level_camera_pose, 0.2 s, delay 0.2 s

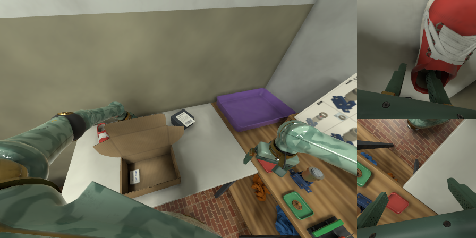R 335 503 206, 0 100 0, -94 0 33, 110. L -254 659 517, 40 91 12, -29 0 96, 38. Base. Camera 701, 0 74 68, 100 0 0
R584626302500600500406500533110 L436665379540591512471500596038 B500500500

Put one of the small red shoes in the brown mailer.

R584626301 L436664379540591512471500596000
